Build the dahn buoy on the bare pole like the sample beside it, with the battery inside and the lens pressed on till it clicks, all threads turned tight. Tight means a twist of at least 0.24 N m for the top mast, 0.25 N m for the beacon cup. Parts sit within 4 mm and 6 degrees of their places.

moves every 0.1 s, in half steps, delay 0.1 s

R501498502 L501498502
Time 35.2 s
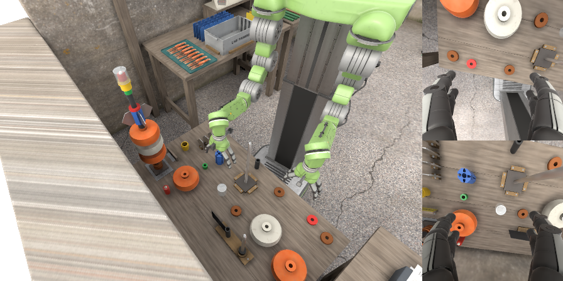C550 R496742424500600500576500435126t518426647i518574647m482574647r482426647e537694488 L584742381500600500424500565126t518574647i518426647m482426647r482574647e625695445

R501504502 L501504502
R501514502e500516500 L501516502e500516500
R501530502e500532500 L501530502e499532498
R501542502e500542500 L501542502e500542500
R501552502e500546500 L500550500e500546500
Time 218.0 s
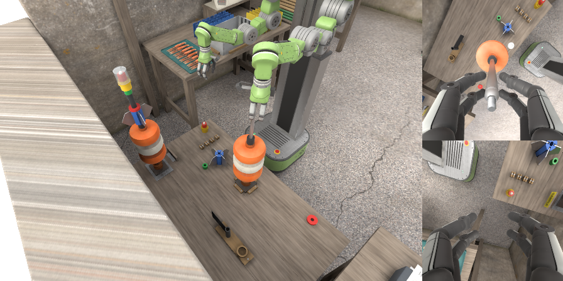C550 R480712555500600500446500416054t518465646i518535647m482534647r482465646e541675595 L535669423499600500508500600022t518519646i518481646m482481646r482519646e584627481

L499498520500388500500e496506508
L495498517500390500500e494502507
L493498515500402500500e493496505
L494498513500420500500e493490505
L496498508500454500500e494494502
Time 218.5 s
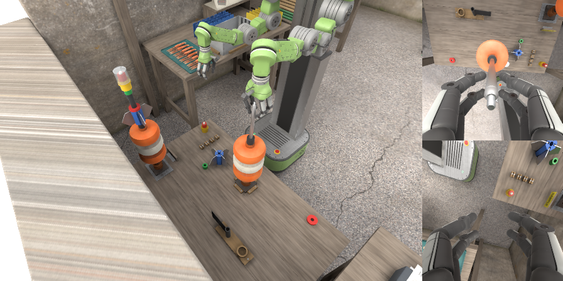C550 R480712555500600500446500416054t518465646i518535647m482534647r482465646e541675595 L534669427499600500427499568022t518519646i518481646m482481646r482519646e584628483

L500500504500484500500
hold
hold
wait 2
Lt500496500i500504500m500505500r500496500
L503498503500502500500
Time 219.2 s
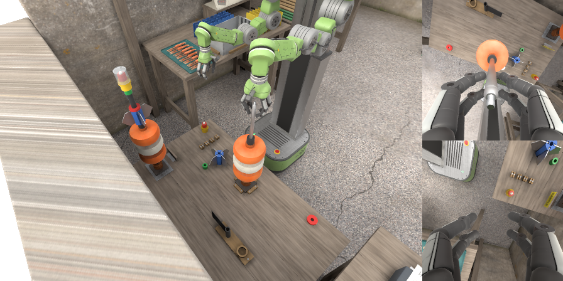C550 R480712555500600500446500416054t518465646i518535647m482534647r482465646e541675595 L533669427500600500414499552021t518518646i518481646m482482647r482518646e583627483

L503498503500504500500t500496500i500504500m500505500
L503498501500504500500t500496500i500499500m500504500r500496500
L503498501500504500500t500497499i500505498m500505498r500496499
Lt500486493i500524489m500522489r500478490
L503498503498502501500t500475485i500539477m500536476r500465477
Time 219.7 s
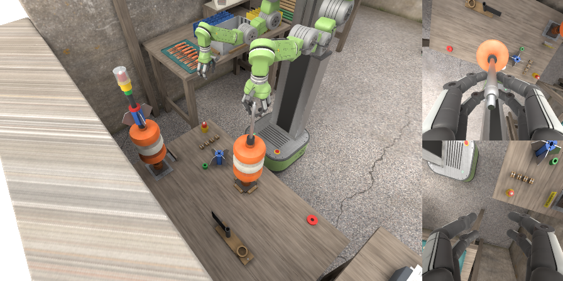C550 R480712555500600500446500416054t518465646i518535647m482534647r482465646e541675595 L533669427500600500416500554011t518512646i518485646m482493644r482508644e583627483

L503498503498510501500t500472482i500542472m500534474r500465474
L508496499500548500500t500471483i500541473m500532477r500467477
L512496493500590500500
L513496489500608500500t500471482i500542471m500533476r500467476
L510496488500610500500i500542472r500467477
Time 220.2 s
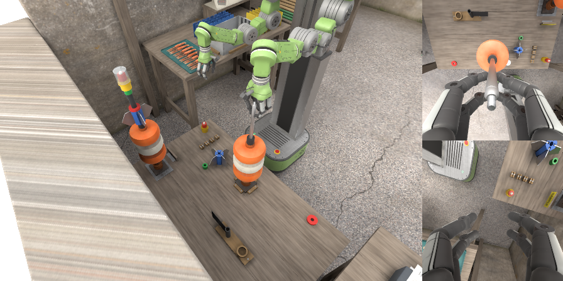C550 R480712555499600500446500416054t518465646i518535647m482534647r482465646e541675595 L535670425500600500457500590009t518511645i518486645m482496642r482506642e584630481

L506496487500612500500t500472483i500541472m500532477e496502484
L503496486500612500500e494494485
L500496487500610500500e492492484
L496496489500610500500i500540474m500531478r500468478e492490484
L492496490500612500500e491488486
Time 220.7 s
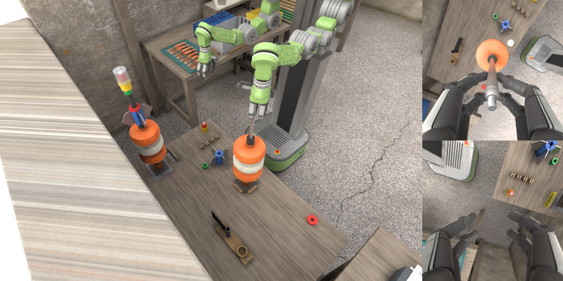C550 R480712554499600500446500416054t518465646i518535647m482534647r482465646e541675595 L535670421500600500556500583009t518511645i518486645m482496642r482506642e582629478

L491496493501612502500t500473484e489490487
L488496496501612502500e487490488
L487496499500612500500
L485496501500612500500
L485496506500610500500
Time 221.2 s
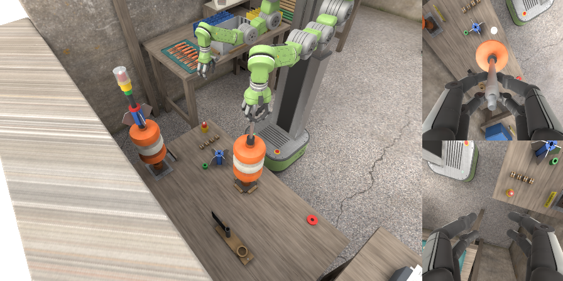C550 R480712554499600500446500416054t518465646i518535647m482534647r482465646e541675595 L531670418500600500600500494009t518511645i518486645m482496642r482506643e579627475

L486496509500610500500
L488496513500612500500
L491496516500612500500
L492496518500612500500m500530479r500469479
L495496521500612500500
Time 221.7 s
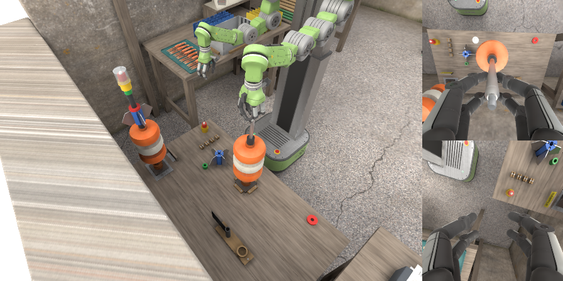C550 R480712555500600500446500416054t518465646i518535647m482534647r482465646e541675595 L527670420500600500545500411009t518511645i518486645m482496642r482506643e576629476

L499496522500610500500
L503496520500610500500
L506496521500612500500
L510496522500612500500
L514496520500612500500
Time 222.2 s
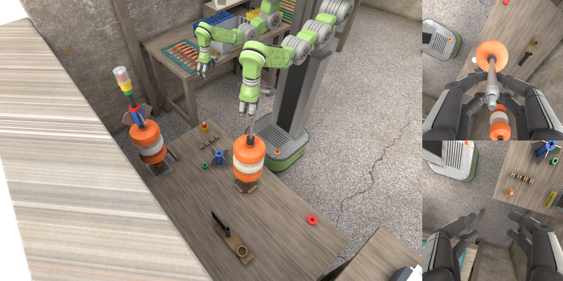C550 R480712555500600500446500416054t518465646i518535647m482534647r482465646e541675595 L527670425500600500446499416009t518511645i518486645m482496642r482506643e576635478

L517496517499610498500
L518496515499608498500
L517496511502598499500
Re497502497 L516496509502580499500e511484507
L511496507500546500500
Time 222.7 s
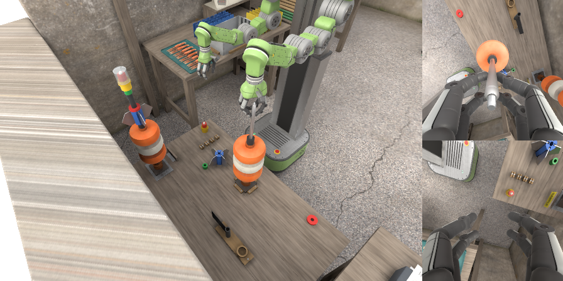C550 R480712555500600500446500416054t518465646i518535647m482534647r482465646e541675595 L530670428500600500400500492009t518511645i518486645m482496642r482506643e580634481

hold
hold
hold
L501496504500502500500
Lt500479489i500532482m500524485r500476485
L501496504498498501500t500493497i500512496m500509496r500491496
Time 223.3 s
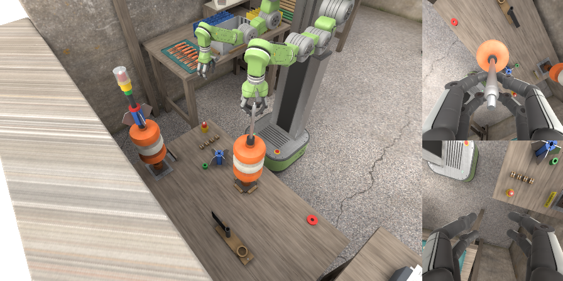C550 R480712555499600500446500416054t518465646i518535647m482534647r482465646e541675595 L531670428500600500400500499009t518511645i518486645m482496642r482506643e580634481

L501496504498490501500t500501500i500500501m500499500r500500501
L494496502500452500500t500501500i500499500r500501500
L489498500500412500500t500501499i500499499m500499499r500501499
L488498496500392500500t500502499i500499499m500499499r500502499
L489498493498388501500t500502500i500499499
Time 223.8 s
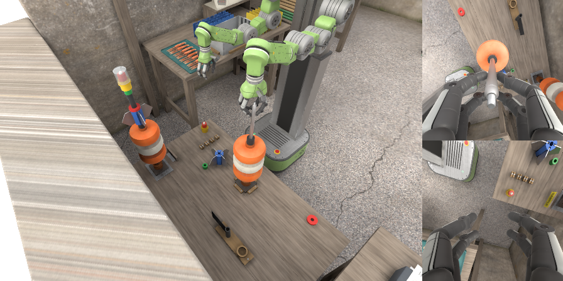C550 R480712555499600500446500416054t518465646i518535647m482534647r482465646e541675595 L529670427500600500410500455014t518514645i518484646m482494643r482508643e579629481

L492498490498390501500m500499500
L496498489498390501500t500500501i500499500e492478490
Re497502497 L500498487500388500500t500501501m500493503r500505502e493484486
L501498487500388500500t500502501i500499501m500491503r500507503e494488485
Re497502497 L505498485498388501500e498488488
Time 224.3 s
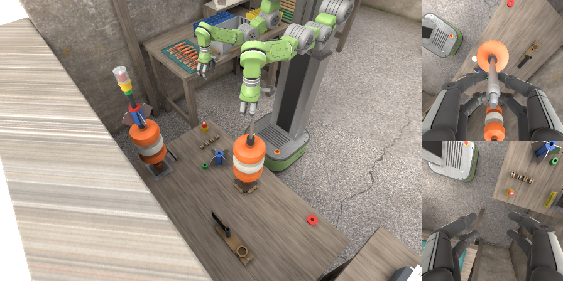C550 R480712555499600500446500416054t518465646i518535647m482534647r482465646e541676595 L526670423500600500494500400018t518516646i518482646m482490644r482512644e577623479

Re497504497 L508498486498390501500t500502500m500495501r500504501e500486489
L511496490498390501500m500497501r500503501e503492490
L516496492498388501500m500497501e504498492
L518498496500388500500e506502493
L518498498500388500500i500499500m500498501r500501500e507502495
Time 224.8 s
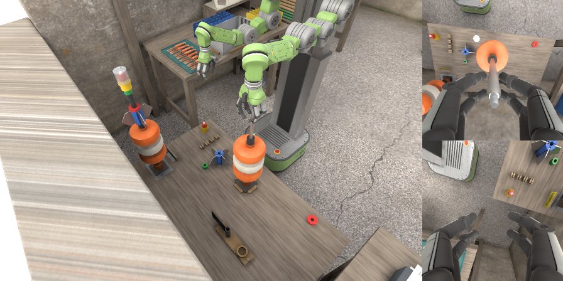C550 R480712555500600500446500416054t518465646i518535647m482534647r482465646e541676595 L528669419500600500583499444021t518518646i518482646m482483646r482518646e579621477

L520498501500388500500r500501500e508506497
L520500503500388500500e509510501
L520498508498388501500e510512503
Re499494498 L519498512500388500500e510516505
L518498515500388500500e508514505
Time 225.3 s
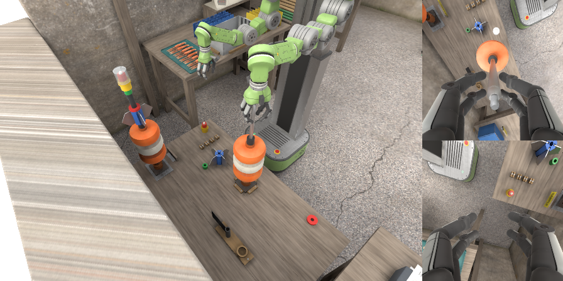C550 R480712555500600500446500416054t518465646i518535647m482534647r482465646e541676595 L533669419500600500590500543021t518518646i518481646m482481647r482518646e582625477

L514498516500388500500e507510508
L511500517500388500500e505510509
L507498519500388500500e503508509
L505498519500388500500e502504510
L501498521500386500500e500504511
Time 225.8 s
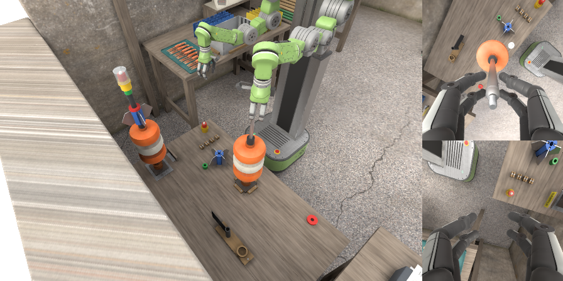C550 R480712555500600500446500416054t518465646i518535647m482534647r482465646e541675595 L535669422500600500518500598022t518518646i518481646m482481647r482518646e583627480

L499498520500388500500e496504508
L496500518500390500500e494502507
L493500515500402500500e493498505
L492498512500420500500e493492505
L496498508500452500500
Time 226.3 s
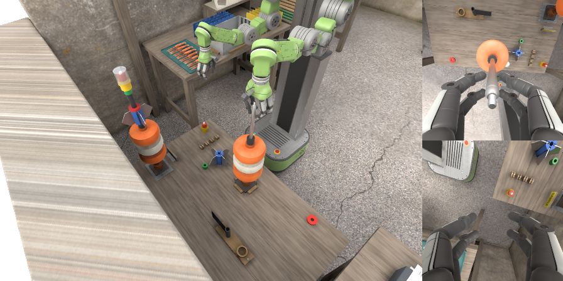C550 R480712555500600500446500416054t518465646i518535647m482534647r482465646e541675595 L534669427500600500422499563022t518518646i518481646m482481647r482518646e583627483

hold
L503498503
hold
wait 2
Lt501496500i500505500m500505500r500496500
L503498503500502500500
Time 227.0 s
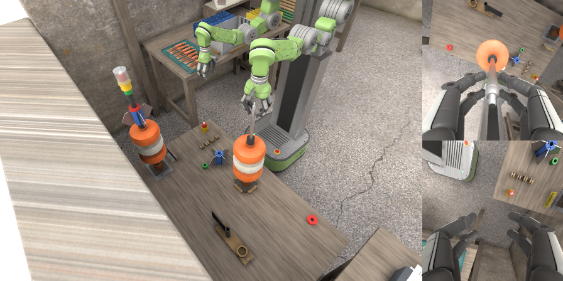C550 R480712555500600500446500416054t518465646i518535647m482534647r482465646e541675595 L533669427500600500414499551020t518517646i518481646m482482647r482518646e583627483

L503498503500504500500m500505500r500496500
L503498501500504500500t500496501i500505500m500504500r500496500
L501498502500504500500t500490496i500517493m500516493r500484494
L501498504t500475486i500537477m500535477r500465478
L501498504498504501500t500468478i500546465m500541467r500459468
